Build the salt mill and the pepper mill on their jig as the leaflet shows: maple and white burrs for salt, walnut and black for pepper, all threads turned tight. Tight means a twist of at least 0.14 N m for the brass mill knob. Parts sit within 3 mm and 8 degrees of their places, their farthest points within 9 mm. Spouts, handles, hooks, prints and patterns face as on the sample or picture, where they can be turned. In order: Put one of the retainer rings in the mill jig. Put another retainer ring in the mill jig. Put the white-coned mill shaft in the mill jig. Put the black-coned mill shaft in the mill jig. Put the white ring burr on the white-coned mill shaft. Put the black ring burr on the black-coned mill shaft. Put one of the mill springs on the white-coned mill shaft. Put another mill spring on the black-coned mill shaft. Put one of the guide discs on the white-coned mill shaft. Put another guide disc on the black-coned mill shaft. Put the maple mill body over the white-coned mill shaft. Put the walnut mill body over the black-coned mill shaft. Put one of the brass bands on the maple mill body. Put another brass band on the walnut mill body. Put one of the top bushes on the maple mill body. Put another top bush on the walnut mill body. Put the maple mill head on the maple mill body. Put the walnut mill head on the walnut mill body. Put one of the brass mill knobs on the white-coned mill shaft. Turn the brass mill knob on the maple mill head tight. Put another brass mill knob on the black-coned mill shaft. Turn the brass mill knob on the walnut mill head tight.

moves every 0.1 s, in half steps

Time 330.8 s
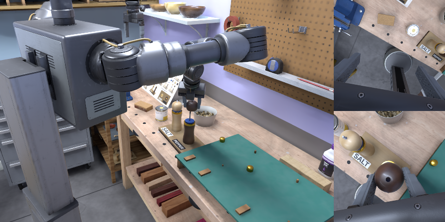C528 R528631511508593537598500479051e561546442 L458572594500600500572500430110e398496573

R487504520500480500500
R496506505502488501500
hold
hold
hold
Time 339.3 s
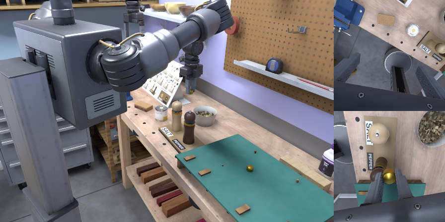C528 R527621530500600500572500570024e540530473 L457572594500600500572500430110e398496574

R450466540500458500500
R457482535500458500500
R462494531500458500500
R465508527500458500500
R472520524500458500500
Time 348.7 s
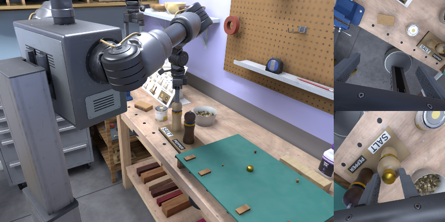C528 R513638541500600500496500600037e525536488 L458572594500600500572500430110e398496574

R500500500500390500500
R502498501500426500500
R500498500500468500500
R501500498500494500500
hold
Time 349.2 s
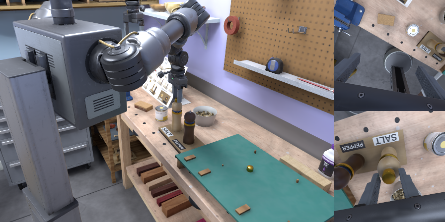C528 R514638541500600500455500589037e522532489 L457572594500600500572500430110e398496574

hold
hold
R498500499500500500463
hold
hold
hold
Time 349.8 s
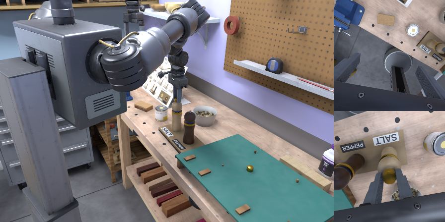C528 R513638541500600500455500589025e522532489 L457572594500600500572500430110e398496574

hold
hold
R500500500500546500500
R500500500500592500500
R500500500500620500500
R500500500500622500500
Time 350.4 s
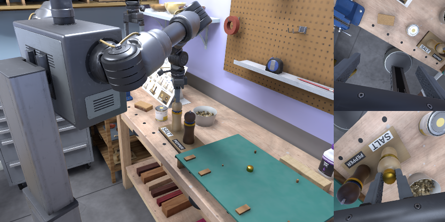C528 R513638541500600500501500600025e524536489 L457572594500600500572500430110e398496574

R500500500500622500500
R500500500500624500500
R500500500500624500500
R500500500500624500500
R498500499500624500500
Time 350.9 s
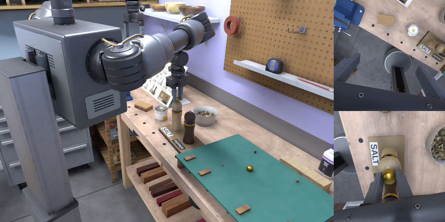C528 R514638541500600500586500551025e528543487 L458572594500600500572500430110e398496574

R498500499500624500500
R498500499500622500500e508516496
R498500499500624500500e504506498
R498500499500622500500e500500500
R500500500500622500500e500500500
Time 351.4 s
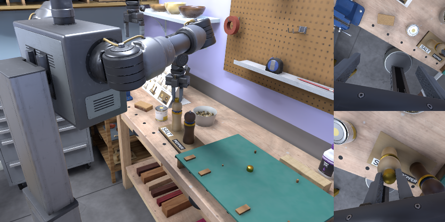C528 R514638541501600500588499452025e530547487 L458572594500600500572500430110e398496574

R500500500502624501500e501496498
R500500500502626501500e501496498
R500500500502624501500e501494498
R499500502502624501500
R499500502500622500500e500500500
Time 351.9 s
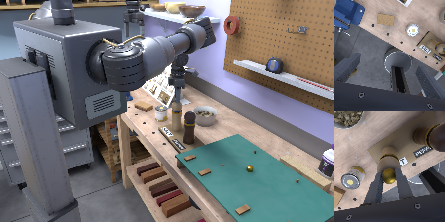C528 R514638541500600500504500400025e530547487 L458572594500600500572500430110e398496574

R499500502500622500500e500500500
R500500500500624500500e501494498
R500500500500626500500e505498496
R500500500500624500500
R500500500500624500500e500502500
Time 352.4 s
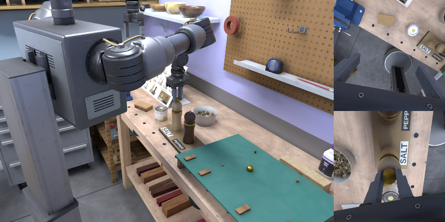C528 R514638541500600499416500445025e529547487 L457572594500600500572500430110e398496574

R500500500500624500500e500500500
R500500500500624500500e501494498
R500500500501622498500
R500500500500616500500e504506498
R500500500500578500500
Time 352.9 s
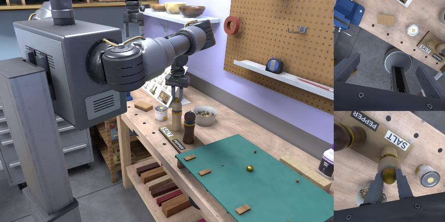C528 R513638541500600500409500542025e530548487 L457572594500600500572500430110e398496573

R500500500500536500500
R498500499
hold
hold
R500500500500500500512
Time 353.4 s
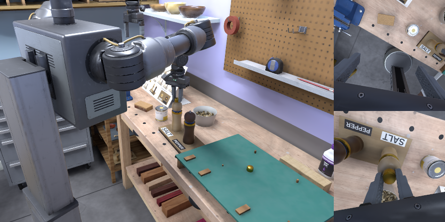C528 R513638541500600500417500556025e530548487 L457572594500600500572500430110e398496574

hold
hold
hold
hold
hold
R500500500500454500500e497482500
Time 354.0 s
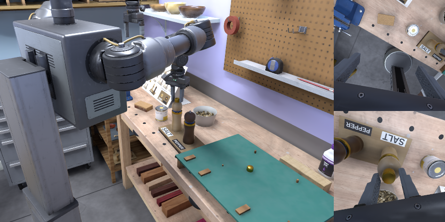C528 R513639541500600500416500555037e530548487 L458572594500600500572500430110e398496574

R500500500500408500500
R500498500500380500500
R498498499500376500500e492470501
R498498499500376500500
R501500498500378500500e485464504
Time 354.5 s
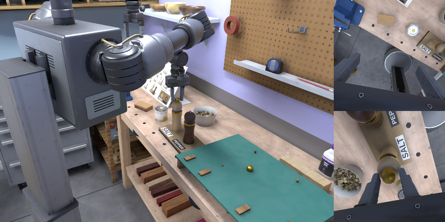C528 R513638541500600500408500461037e527542488 L457572594500600500572500430110e398496574

R500498500500376500500
R501498498500378500500
R500498500500376500500e493488502
R500500500500376500500e500500500
R500502500500376500500e503506500
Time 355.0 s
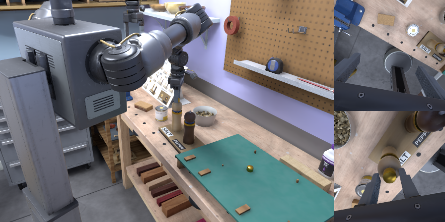C528 R513638541500600500486500401037e525536488 L457572594500600500572500430110e398496574

R500502500500376500500e504504498
R500500500500376500500
R498498499500376500500e500498500
R498498499500376500500e500500500
R501500498500376500500e503506500
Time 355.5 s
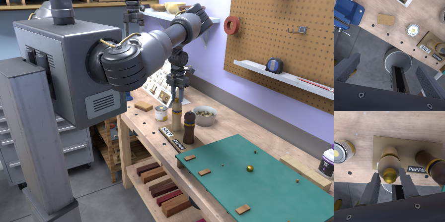C528 R513638541500600500578500437037e525537488 L457572594500600500572500430110e398496574

R500500500500376500500e500500500
R500500500500376500500e500500500
R500500500500376500500e500500500
R500500500500376500500e501500498
R500498500500376500500e500500500
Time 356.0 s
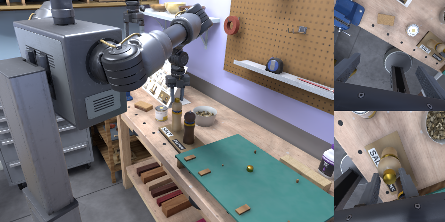C528 R514638541500600500594500535037e525537488 L458572594500600500572500430110e398496574

R500498500500378500500e501498498
R500500500500378500500e500500500
R500500500500378500500e500500500
R498500499500376500500e500500500
R500500500500376500500
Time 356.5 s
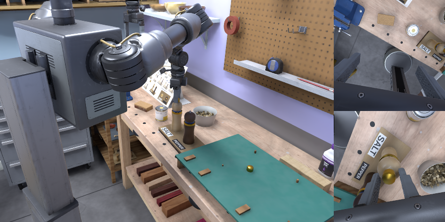C528 R513638541500600500519500598037e525537488 L458572594500600500572500430110e398496574

R500500500500376500500
R500500500500384500500
R500498497500422500500
R500498497500464500500
hold
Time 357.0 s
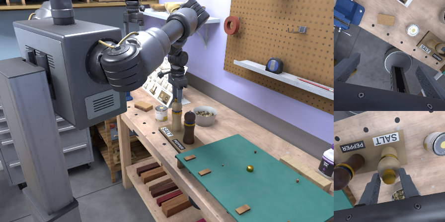C528 R513638541500600500454500589037e522532489 L457572594500600500572500430110e398496574

R502500501
hold
hold
R498500499500500500463
hold
hold
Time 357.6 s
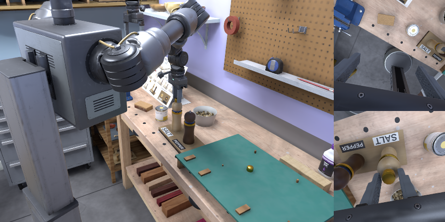C528 R513638541500600500455500589026e522532489 L457572594500600500572500430110e398496574

hold
hold
hold
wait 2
R500500500500546500500
R500500500500592500500
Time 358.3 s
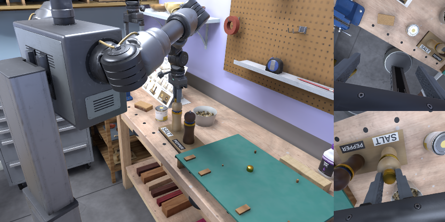C528 R513638541500600500462500593025e522533489 L457572594500600500572500430110e398496574

R501500498500620500500
R501500498500624500500
R501500498500624500500
R498500499500624500500
R498500499500624500500
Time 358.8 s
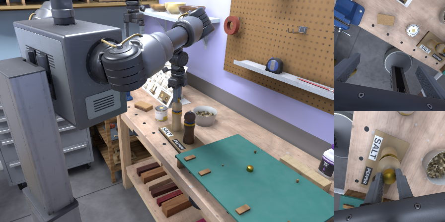C528 R514638541500600500559500581025e527540488 L458572594500600500572500430110e398496574

R500500500500622500500
R500500500500622500500
R500500500502624501500
R498500499502624501500e508516496
R498500499502624501500e500504500
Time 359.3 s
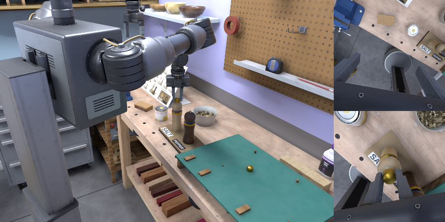C528 R514638541500600500600500491025e530547487 L458572594500600500572500430110e398496574

R498500499500622500500e500498500
R497500500500624500500e500500500
R499500502502624501500e504504498
R500500500502624501500e500502500
R500500500502622501500e500502500
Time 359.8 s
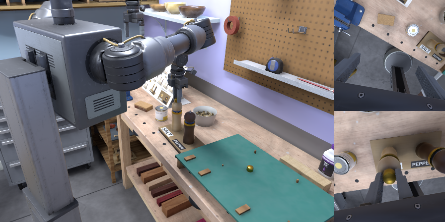C528 R514638541501600500543499410025e530547487 L458572594500600500572500430110e398496574

R500500500502622501500e501500498
R500500500502624501500e501498498
R500500500502624501500e500502500
R499500502500626500500e504502498
R499500502500624500500e499502502
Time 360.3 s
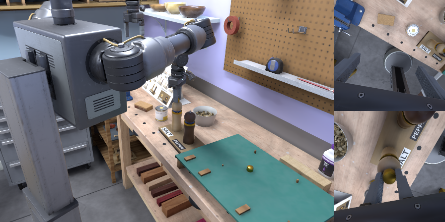C528 R514639541500600500445500416025e530547487 L458572594500600500572500430110e398496574

R500500500500624500500e500500500
R500500500500622500500e500500500
R500500500502622501500e501498498
R500500500500624500500e500502500
R500500500500624500500e504508498
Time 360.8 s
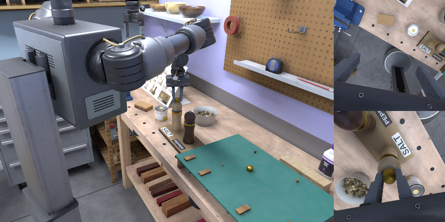C528 R514639541500600500400500503025e529547487 L457572594500600500572500430110e398496574

R500500500500618500500e504506498
R500500500500578500500
R500500500500534500500
hold
hold
